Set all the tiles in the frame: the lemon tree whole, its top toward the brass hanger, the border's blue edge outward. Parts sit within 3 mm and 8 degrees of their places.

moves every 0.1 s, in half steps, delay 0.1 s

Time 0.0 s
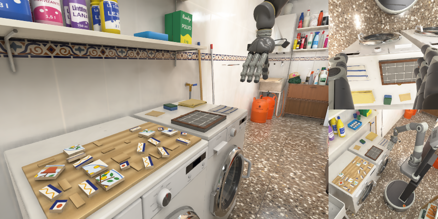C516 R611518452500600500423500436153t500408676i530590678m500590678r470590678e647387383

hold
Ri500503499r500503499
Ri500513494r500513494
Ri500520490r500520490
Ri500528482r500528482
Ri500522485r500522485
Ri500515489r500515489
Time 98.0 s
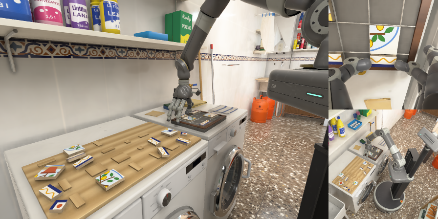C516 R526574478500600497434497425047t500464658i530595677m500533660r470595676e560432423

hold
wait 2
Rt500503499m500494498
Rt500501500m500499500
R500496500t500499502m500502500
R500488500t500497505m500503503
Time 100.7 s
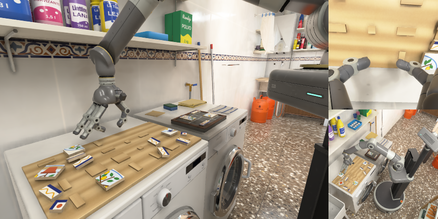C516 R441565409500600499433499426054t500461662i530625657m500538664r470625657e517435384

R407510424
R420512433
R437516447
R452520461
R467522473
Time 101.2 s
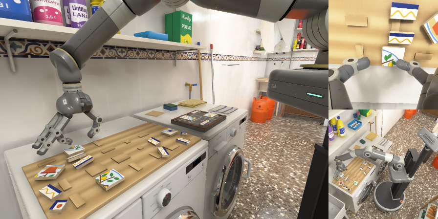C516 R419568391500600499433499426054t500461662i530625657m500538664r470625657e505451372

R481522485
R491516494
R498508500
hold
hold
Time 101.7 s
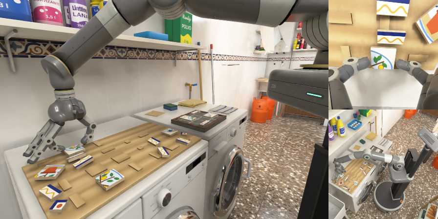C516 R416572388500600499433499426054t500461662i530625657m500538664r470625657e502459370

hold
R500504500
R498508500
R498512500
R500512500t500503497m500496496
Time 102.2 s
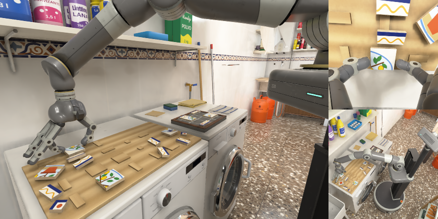C516 R415574388500600499433499426054t500461662i530625657m500538664r470625657e502459370

R500510500t500505496m500495496
R500506500
Rm500496499
R500502500t500497503m500501500
Rt500499503i500499501m500497499r500498502
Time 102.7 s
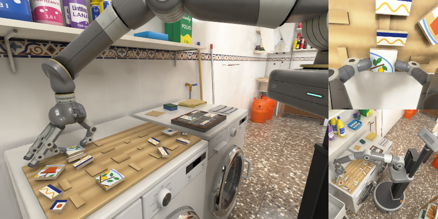C516 R415575388500600499433499425046t500464658i530625657m500533661r470625657e502461370

Ri500496504r500495504
R500500500t500503499i500494505m500495498r500494505
Rt500504497r500495504
R500496500t500504496i500496503r500493505
R502490500i500495504
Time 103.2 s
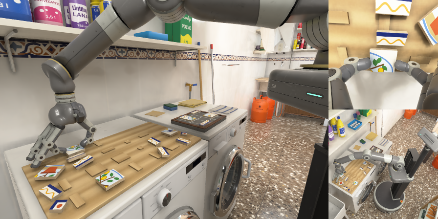C516 R415575388500600499433499425046t500464660i530619662m500533661r470619662e502461370

R500484500t500503498i500495504m500494498r500494504
R500480500t500504498i500494504m500493497r500494504
R500478500m500492497r500493505
R500478500t500505498i500495503r500492505
R500486500i500493504m500491496r500492504
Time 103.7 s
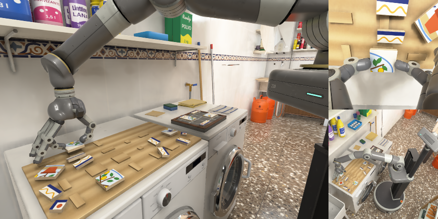C516 R415571388499600499433499425047t500464659i530611667m500533660r470609669e502458370

Rt500506498i500492505m500490496r500494503
Ri500492505m500489496r500493504
Ri500492504r500494503
R503498503
R510490509502506500500i500495502r500496502
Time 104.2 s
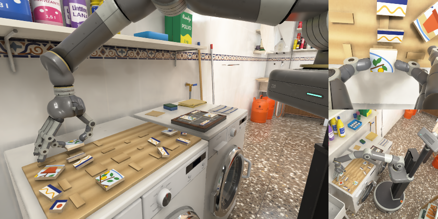C516 R415570388500600499433499425047t500463659i530600674m500533660r470598675e503457370

R522482518502514500500i500496502
R544480531500528500500
R563484546498540500500
R580488561498552500500e531434516
R592490570500560500500
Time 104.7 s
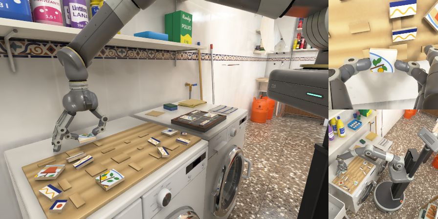C516 R429566398499600499414499450047t500463659i530595676m500533660r470595676e509442373

R596490571500562500500
R597490573500562498500
R597492575499562498500
R595494573499562498500
R595494573500562498500
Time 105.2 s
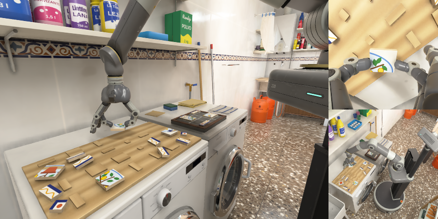C516 R453564417499600500400499502047t500463659i530595676m500533660r470595676e517430378

R597496573500562500500
R596496571500560500500
R595496573500560498500
R595498573500562498500
R595500573500562500500
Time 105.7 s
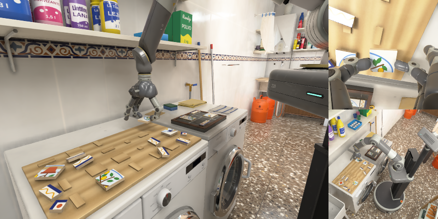C516 R480563437499600501418499558047t500463659i530595676m500533660r470595676e525423384

R597500573500562500500
R597500573500562498500
R595502573500562498500
R596504571500562500500
R596504571500560500500
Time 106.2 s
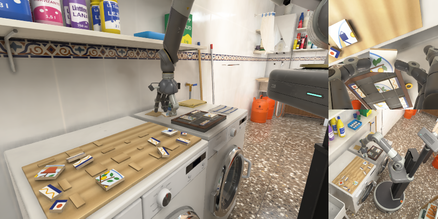C516 R506563457500600501466499594047t500463659i530595676m500533660r470595676e531422393

R595504573500560500500
R595506573502562500500
R595508573502562499500
R595506573502562499500
R594508570500560500500
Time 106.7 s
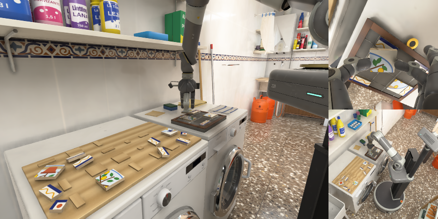C516 R533565477501600501525498597047t500463659i530595676m500533660r470595676e537426404

R583508564502554500500
R571508554502544500500
R550506539502532500500
R533508525502522500500
R519514513500512498500
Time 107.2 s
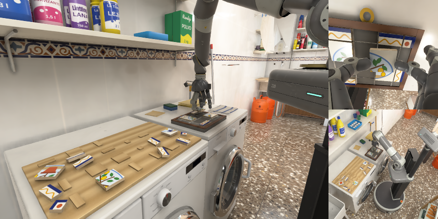C516 R552567492501600501564499577047t500463659i530595676m500533660r470595676e542435416

R511518507500506498500
R503518503
R500512500
R498506500
hold
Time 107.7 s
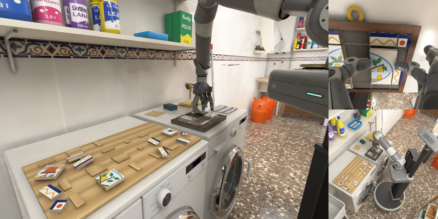C516 R554571493502600501566498575047t500463659i530595676m500533660r470595676e542439417

hold
hold
R500504498500500502500
R500508500
R502510500
R500512500
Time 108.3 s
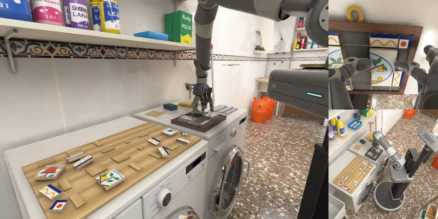C516 R553573493501600501566499575047t500463659i530595676m500533660r470595676e542439418

R500510500
R500506500
R500502500500500502500
hold
hold
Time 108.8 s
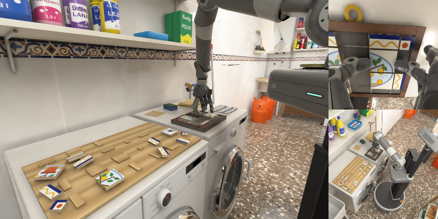C516 R554575493500600501566499575047t500463659i530595676m500533660r470595676e543441419

hold
Rt500503499m500495498
Rt500501500m500499500
R500496500t500499502m500502500
R500488500t500499501
R497478495
R491472485500502498500i500515492m500502502r500514492
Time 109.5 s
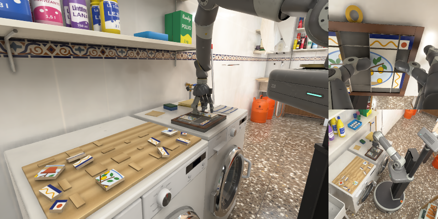C516 R553573493500600501566499575049t500463660i530595676m500534660r470595676e543440419

R479470470t500508498i500530481m500492500r500530481
R463470450503502497500t500501499m500498499r500527482
R447476429503502497500t500503498i500512491m500495497r500513491
R433484412503504495500t500504499i500505495m500497499r500505496e446466419
R425490401503504495500t500508499i500503497m500495500e440472407
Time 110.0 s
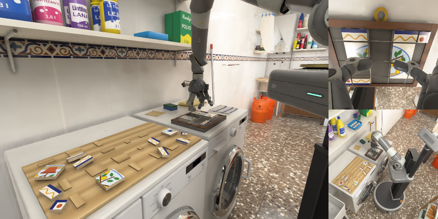C516 R544566480502600503568496573042t500466658i530620661m500531659r470621660e537431408

R424492397505504495500t500507500e445474404
R426494398506504493500m500496501e450478403
R424496399504504493500t500499500m500498500r500502498e453486404
R423500401503504495500t500501499i500502498m500495498r500499500e456496401
R424500399503504495500t500498499i500504496m500499499r500502498
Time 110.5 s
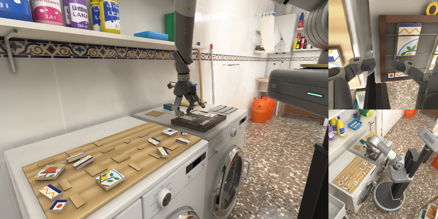C516 R523564452507599508571489570030t500472658i530620661m500525660r470622659e523424381

R426502399503502495500t500502499i500503497m500495499r500502498
R424504399503502495500t500501500i500505495m500501501r500505495
R425508401503504495500t500502500i500504496m500498500r500504497
R426510399503504495500i500505496m500502501
R431512405503504495500r500505496
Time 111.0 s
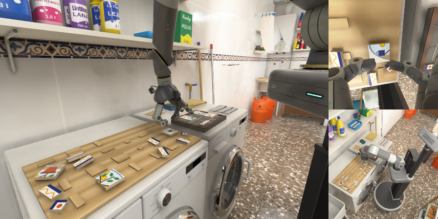C516 R503565425512598512573483567026t500473657i530619662m500522659r470621660e514426352

R438514417503504495500
R450518434503502497500i500504496
R464522452503500497500
R475526467500500498500i500503497
R486526482i500505496r500502498
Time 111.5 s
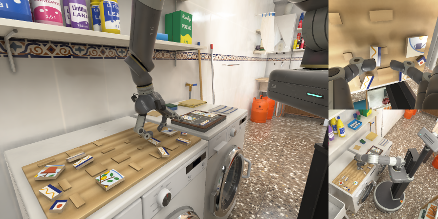C516 R489570406517597515573477564027t500474657i530621660m500524660r470623658e510434332

R494518492
R499508498i500503497
hold
hold
R500504500r500503497
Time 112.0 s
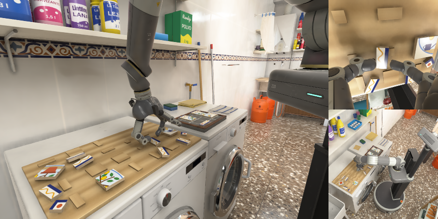C516 R487573404517597515573478564027t500474657i530625656m500524660r470623659e508437331

R502510500502502499500
R502512500
R502512500500500498500t500504500m500496500r500502498
R501510502t500505500m500495500
R500506502
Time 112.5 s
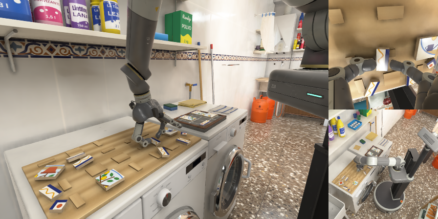C516 R488576404518597516573476564024t500475657i530625656m500522660r470622659e507439330

R498502500t500504500m500495500
Rt500499500i500499501m500498499
Rt500501499i500496503m500494497r500501499
Rt500503497i500493506m500491495r500497502
Rt500505497i500493506m500491495r500493506
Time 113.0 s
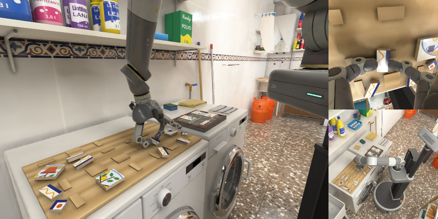C516 R488576404518597516573476564020t500477658i530623659m500519660r470621661e507440330

R500498500t500506497i500492506m500490495r500492506
R500494500i500492506r500494504
R500490500i500492506r500495503
R500486500i500492505m500490496r500494504
R500482500i500492505r500493504
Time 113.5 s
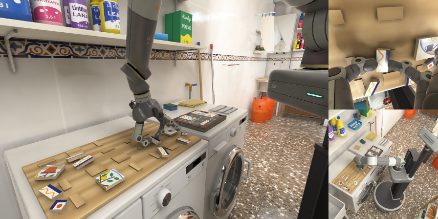C516 R488575404518597516573476564020t500477658i530611667m500519660r470609669e507439330

R502478500i500492505r500493504
R502478500i500492505
Ri500492504r500495502
R500496500
Rr500496502
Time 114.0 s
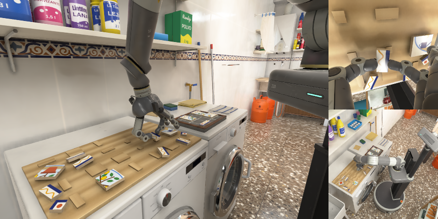C516 R488570404518597516573476564019t500477658i530599675m500519660r470600674e509436329

Ri500497501r500495502
R501498502
R508490510
R517480523
R533476543498498501500
R548480563497496503500
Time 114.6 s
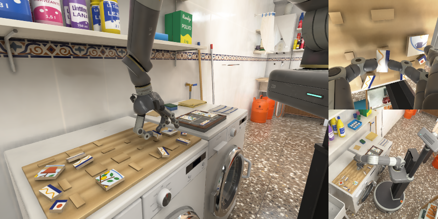C516 R490568407518597516573476563019t500477658i530595676m500519660r470595676e510434331

R562484583497496505500
R570488593495498505500
R575490597495498505500
R575492599497496505500
R575494597497496505500
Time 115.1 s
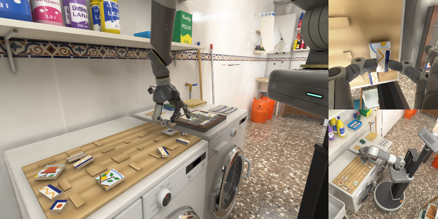C516 R506564429514598512572482567019t500477658i530595676m500519660r470594676e513426353

R575494597495498505500
R575496599495498505500
R573498598497496505500
R575500597497496505500
R575500597497496505500
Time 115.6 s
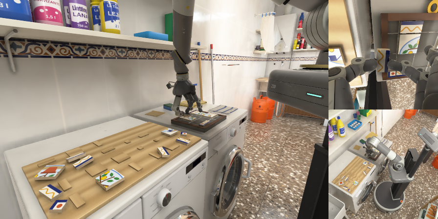C516 R527563456509599508570488570019t500477658i530595676m500519660r470594676e523424381

R575504599497496505500
R575506599497498505500
R573508596495498505500
R574508594495496505500
R565510586
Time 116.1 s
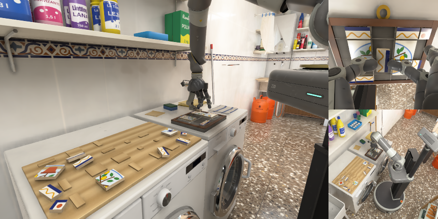C516 R547565483504600503568495573019t500477658i530595676m500519660r470594676e536431407

R553510571499498504500
R537508550499498504500
R527508533
R516514518
R506520510
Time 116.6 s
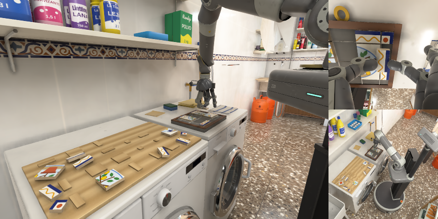C516 R560567500501600500567499574019t500477658i530595676m500519660r470594676e547440421

R501518504500500500500
R500514500
hold
R500502500502500500500
hold
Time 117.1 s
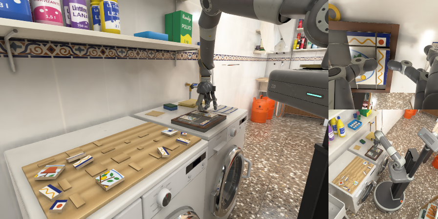C516 R561572502501600500567499574019t500477658i530595676m500519660r470594676e548443423

hold
R500502500
R499504498
R499508498
R500510500
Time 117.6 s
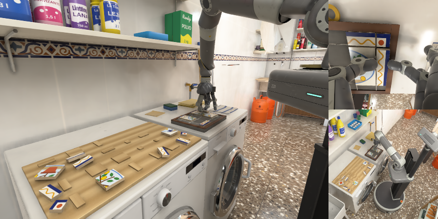C516 R561572502501600501567499574019t500477658i530595676m500519660r470594676e548443423

R500510500
R500506500
R500504500500498500500
hold
hold
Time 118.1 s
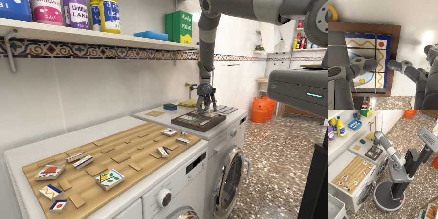C516 R561574502501600501566499575019t500477658i530595676m500519660r470594676e548445424

R500498498
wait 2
R500498500
R500500500
R500502500
hold
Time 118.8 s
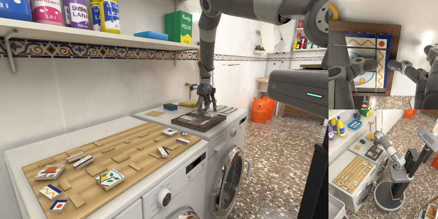C516 R561574502501600501566499575019t500477658i530595676m500519660r470594676e548444424

hold
Rt500505498m500492496
Rt500502499m500497499
Rt500499500m500501500
Rt500498500m500502500
Rt500497500m500503500
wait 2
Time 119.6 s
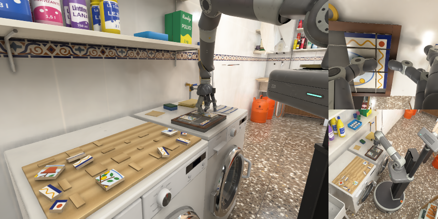C516 R561574502501600501566499575022t500476658i530595676m500521660r470594676e548444424

Rt500498500
Rt500497500m500502500
R500492500t500497500
R500484498
R494476490t500501501i500512494m500501500r500513494
R484470480500498498500i500520489r500520489
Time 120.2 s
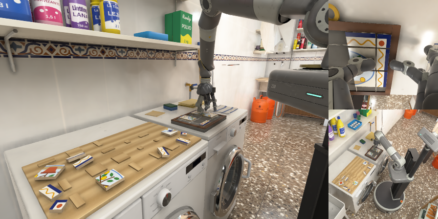C516 R561573501501600501566499575029t500472657i530595676m500524661r470594676e548443423

R471472460500496498500t500502500i500520488r500520488
R456476438500492500500t500501500i500516489m500500499r500515489
R440484415500490500500i500511491r500512491
R430488400500488500500i500508493r500508493
R425492395498488500500r500505496
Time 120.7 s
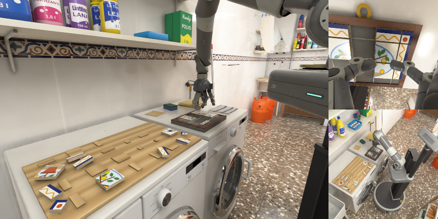C516 R551566488501600502562498578027t500473658i530620661m500524660r470619661e542432413

R427492396498488500500i500503498
R427494396498486500500r500504496
R425494395498486500500r500503497
R425496395498488500500
R427496394498488500500r500503497e470478423
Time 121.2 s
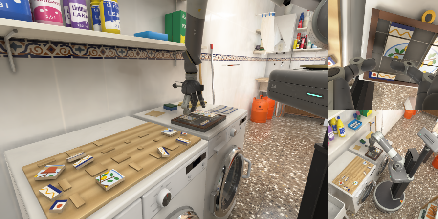C516 R531564459501600502552498586028t500473658i530625657m500524660r470623659e533420393

R427496396500488500500
R425498395500488500500
R425498395498486500500
R426498398498486500500
R427498396498488500500
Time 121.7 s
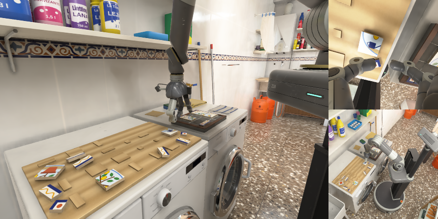C516 R510563430501600502541498591028t500473658i530625657m500524660r470622659e526415371

R427500396500488500500
R427502396500486500500
R427502396500486500500
R427502396498488500500
R425502395498488500500
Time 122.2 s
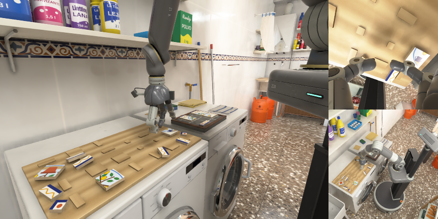C516 R490563401501600503530497595028t500473658i530625657m500524660r470622659e522415350

R425502395500486500500
R427504396500486500500
R427506396500488502500
R425506395500488502500
R425506395500486500500
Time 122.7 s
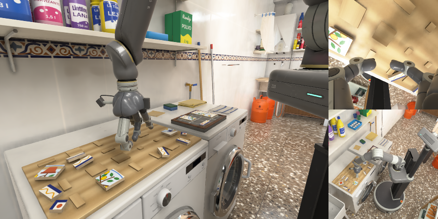C516 R470564372501600503518497598028t500473658i530625657m500524660r470622659e519419331

R427506396500486500500
R427506396498488501500
R428508398498488501500
R436510410500488502500
R445512421500490502500
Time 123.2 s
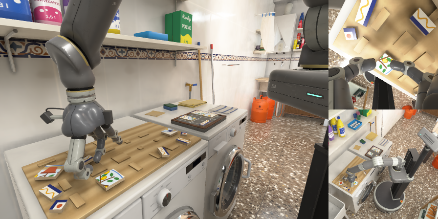C516 R448566340501600503505497600028t500473658i530625657m500524660r470622659e516432314

R459518441500492502500
R471524460
R481526475500498502500
R489522485
R495512495498498500500
